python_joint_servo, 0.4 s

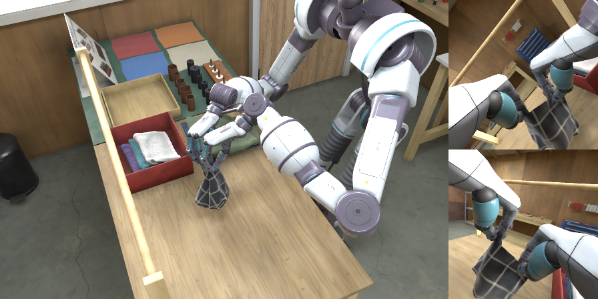R joints 32 20 -26 123 25 -59 28, 636 26 179, 22 49 -84, 90 23 37, 0, tips 21 46 154, 28 63 155, 6 63 153. L joints 69 43 -66 133 11 -97 58, 616 112 226, 26 23 -94, -96 14 -23, 0, tips 12 -58 150, 27 -65 155, 5 -70 155. Torso joints 496. Base. Camera 868 1005 1221, -22 -67 -71, -94 35 -4
right.servo_j([0.560, 0.343, -0.454, 2.142, 0.428, -1.025, 0.490])
right.gripper.move(0.000)
right.move_thumb(0.021, 0.046, 0.154)
right.move_index(0.028, 0.063, 0.155)
right.move_middle(0.006, 0.063, 0.153)
left.servo_j([1.207, 0.756, -1.146, 2.320, 0.187, -1.685, 1.005])
left.gripper.move(0.000)
left.move_thumb(0.012, -0.058, 0.150)
left.move_index(0.027, -0.065, 0.155)
left.move_middle(0.005, -0.070, 0.155)
torso.move(0.496)
base.move(0.000, 0.000, 0.000)

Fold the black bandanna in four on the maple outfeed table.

right.servo_j([0.492, 0.242, -0.420, 2.129, 0.262, -0.990, 0.582])
right.move_thumb(0.025, 0.075, 0.142)
right.move_index(0.029, 0.043, 0.146)
right.move_middle(0.006, 0.059, 0.150)
left.servo_j([1.255, 0.778, -1.156, 2.275, 0.256, -1.568, 0.851])
left.move_thumb(0.024, -0.076, 0.143)
left.move_index(0.029, -0.044, 0.146)
left.move_middle(0.007, -0.059, 0.150)
